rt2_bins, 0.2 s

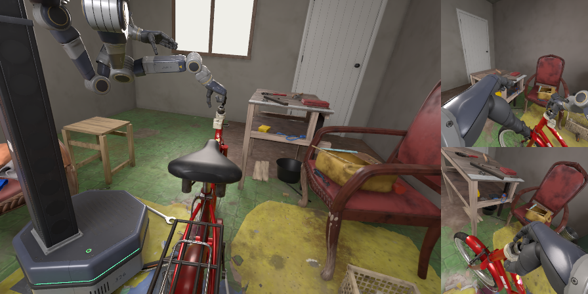R 552 -271 768, 22 17 -96, 79 -61 7, 32, tips 15 14 124, 15 78 125, 6 43 74, -10 40 66, -21 39 60. L 485 22 1003, 14 -76 -64, -90 17 -40, 96, tips 15 12 123, 21 -106 124, 4 -106 125, -13 -107 122, -28 -104 102. Camera -287 -921 989, 75 54 -39, 61 -79 8

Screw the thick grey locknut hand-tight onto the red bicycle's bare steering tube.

0 131 116 127 128 128 128 168 128 128 128 128 129 128 128 128 128 128 128 128 128 128 128 128 127 128 128 128 128 0 128 128 128 128 128 128 128 128 128 128 128 128 128 128 128
